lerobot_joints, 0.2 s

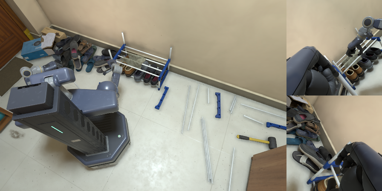R joints -32 19 51 106 20 -73 -39, 539 -199 374, 33 11 -94, 90 28 34, 18, tips 17 23 107, 17 70 108, 6 43 74, -10 41 66, -21 39 60. L joints 49 46 -30 112 91 -95 -22, 416 143 575, 14 -46 -88, -42 78 -47, 0, tips 21 -44 80, 16 -57 127, 6 -44 75, -10 -40 67, -22 -38 60. Torso joints 42. Base. Camera -473 -378 1586, 48 -4 -88, -18 -98 -5
{"right_j1.pos": -32.1, "right_j2.pos": 18.8, "right_j3.pos": 51.2, "right_j4.pos": 106.2, "right_j5.pos": 20.4, "right_j6.pos": -72.7, "right_j7.pos": -38.9, "right_grip.pos": 19, "right_thumb_x.pos": 17.0, "right_thumb_y.pos": 23.5, "right_thumb_z.pos": 106.6, "right_index_x.pos": 16.9, "right_index_y.pos": 70.4, "right_index_z.pos": 108.0, "right_middle_x.pos": 6.0, "right_middle_y.pos": 43.4, "right_middle_z.pos": 73.9, "right_ring_x.pos": -9.7, "right_ring_y.pos": 40.7, "right_ring_z.pos": 66.3, "right_little_x.pos": -21.1, "right_little_y.pos": 39.0, "right_little_z.pos": 59.6, "left_j1.pos": 48.7, "left_j2.pos": 46.2, "left_j3.pos": -29.8, "left_j4.pos": 112.0, "left_j5.pos": 91.3, "left_j6.pos": -94.8, "left_j7.pos": -22.0, "left_grip.pos": 0, "left_thumb_x.pos": 21.3, "left_thumb_y.pos": -43.7, "left_thumb_z.pos": 80.3, "left_index_x.pos": 15.7, "left_index_y.pos": -56.8, "left_index_z.pos": 126.8, "left_middle_x.pos": 6.2, "left_middle_y.pos": -43.5, "left_middle_z.pos": 74.7, "left_ring_x.pos": -9.9, "left_ring_y.pos": -40.1, "left_ring_z.pos": 66.6, "left_little_x.pos": -22.0, "left_little_y.pos": -38.4, "left_little_z.pos": 60.0, "t1.pos": 42.2, "forward.pos": 0.0, "left.pos": 0.0, "turn_left.pos": 0.0}

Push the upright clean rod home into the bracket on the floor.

{"right_j1.pos": -32.0, "right_j2.pos": 19.0, "right_j3.pos": 51.1, "right_j4.pos": 106.2, "right_j5.pos": 20.2, "right_j6.pos": -72.9, "right_j7.pos": -38.9, "right_grip.pos": 19, "right_thumb_x.pos": 16.7, "right_thumb_y.pos": 24.3, "right_thumb_z.pos": 106.8, "right_index_x.pos": 16.9, "right_index_y.pos": 70.3, "right_index_z.pos": 108.0, "right_middle_x.pos": 6.0, "right_middle_y.pos": 43.7, "right_middle_z.pos": 73.3, "right_ring_x.pos": -9.8, "right_ring_y.pos": 40.7, "right_ring_z.pos": 65.8, "right_little_x.pos": -20.9, "right_little_y.pos": 39.0, "right_little_z.pos": 59.6, "left_j1.pos": 47.5, "left_j2.pos": 47.0, "left_j3.pos": -30.8, "left_j4.pos": 111.5, "left_j5.pos": 89.9, "left_j6.pos": -95.3, "left_j7.pos": -21.0, "left_grip.pos": 0, "left_thumb_x.pos": 21.3, "left_thumb_y.pos": -43.9, "left_thumb_z.pos": 80.1, "left_index_x.pos": 17.7, "left_index_y.pos": -44.5, "left_index_z.pos": 122.8, "left_middle_x.pos": 6.2, "left_middle_y.pos": -43.5, "left_middle_z.pos": 74.6, "left_ring_x.pos": -10.0, "left_ring_y.pos": -39.5, "left_ring_z.pos": 66.5, "left_little_x.pos": -22.0, "left_little_y.pos": -38.4, "left_little_z.pos": 60.7, "t1.pos": 41.0, "forward.pos": 0.0, "left.pos": 0.0, "turn_left.pos": 0.0}
